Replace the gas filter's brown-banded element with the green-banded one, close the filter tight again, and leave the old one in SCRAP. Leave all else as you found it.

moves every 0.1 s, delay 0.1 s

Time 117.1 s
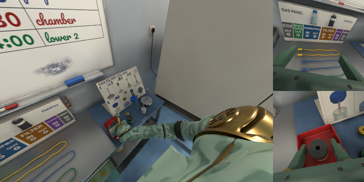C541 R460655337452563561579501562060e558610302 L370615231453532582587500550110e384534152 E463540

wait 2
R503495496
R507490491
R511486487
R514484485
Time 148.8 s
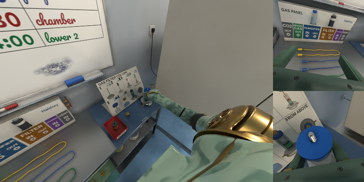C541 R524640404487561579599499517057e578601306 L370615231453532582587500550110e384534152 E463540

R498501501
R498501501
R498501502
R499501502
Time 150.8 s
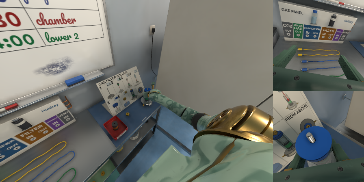C541 R525640404486560578598501517057e580601306 L370615231453532582587500550110e384534152 E463540

hold
R500502500500499499500
hold
R500501501
R499501501
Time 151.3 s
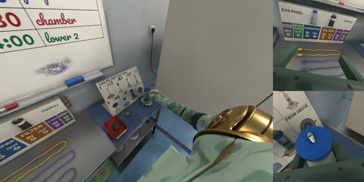C541 R525640404486561578598500518057e580601307 L370615231453532582587500550110e384534153 E463540

hold
hold
R500501499
R499501499
R498501499
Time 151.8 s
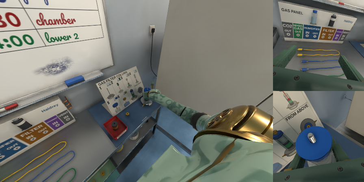C541 R524640404486561578598500518057e579601307 L370615231453532582587500550110e384534152 E463540

R497501500
hold
R498501500
R497501500500500500500
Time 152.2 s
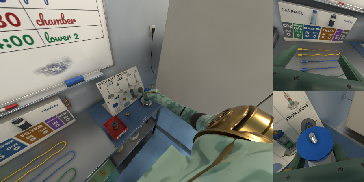C541 R524640404486561578598500518057e579601307 L370615231453532582587500550110e384534152 E463540

R497501501
R496501502
hold
R497501502
R498501501
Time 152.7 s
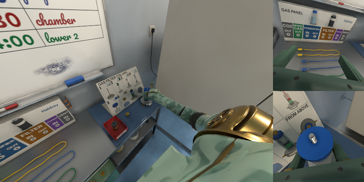C541 R524640405486561578598499518057e578601307 L370614231453532582587500550110e384534153 E463540

R499500501500500500500
R500498500
R501498499
R501499499
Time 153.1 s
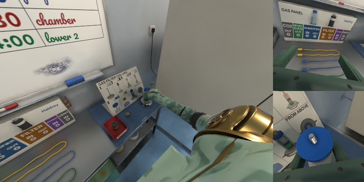C541 R524640404486561578598500518057e579601307 L370615231453532582587500550110e384534152 E463540

R501500499
R501501499
R501502499
hold
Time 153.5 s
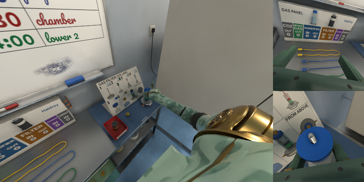C541 R524640404486561578598500518057e579601307 L370615231453532582587500550110e384534152 E463540

hold
R500502500
R500502500500501499500
R501501500
R501501501
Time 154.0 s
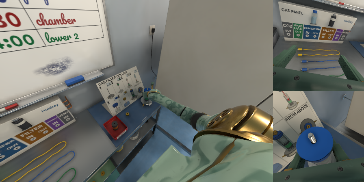C541 R524640404487561578599500517057e579601307 L370615231453532582587500550110e384534153 E463540

hold
R501501502
R502501502
R503501501
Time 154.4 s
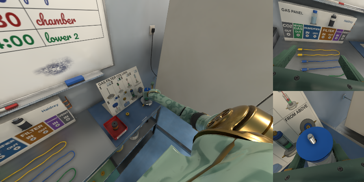C541 R525640405486561578599500517057e579601307 L370615231453532582587500550110e384534153 E463540

hold
R504501501
R505502501
R505501500
R506501500
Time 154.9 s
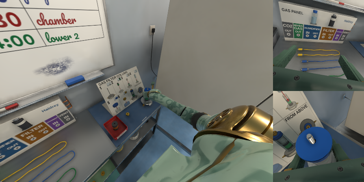C541 R525640405486561578599501517057e580600307 L370615231453532582587500550110e384534153 E463540

R505502500
R504502500
R503501500
R502501500499500498500
R501501500
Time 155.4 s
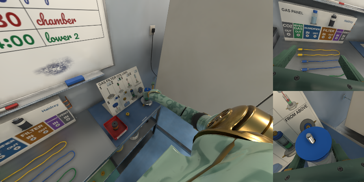C541 R525640405486561578599501517057e580600307 L370615231453532582587500550110e384534152 E463540

R500501500500499499500
R500501500
R499501500
hold
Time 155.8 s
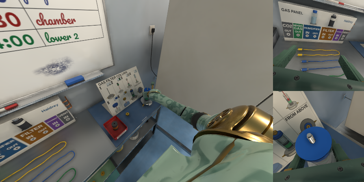C541 R525640405486561578598500518057e580600307 L370615231453532582587500550110e384534153 E463540

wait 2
R499501499
R498501499
hold
R500501500500502500500
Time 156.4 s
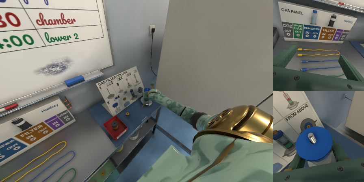C541 R524640404486561578598500518057e579600307 L370615231453532582587500550110e384534152 E463540

hold
R500501500500500500500
R499501500500497500500
R499501500500496499500
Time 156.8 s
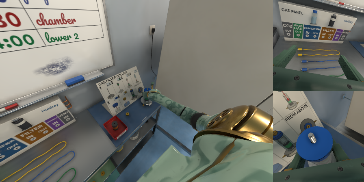C541 R524640404486561578599500517057e579601307 L370615231453532582587500550110e384534152 E463540

R500501500500499499500
R501501500500503500500
R502501500500504500500
R501501500500501499500
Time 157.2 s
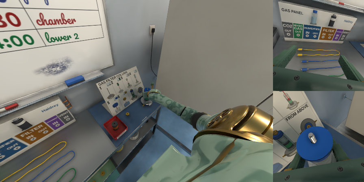C541 R524640404486561578599500517057e579600307 L370615231453532582587500550110e384534153 E463540

R500501501500498499500
R500501501500496500500
R501500500500498500500
R502501500500502499500
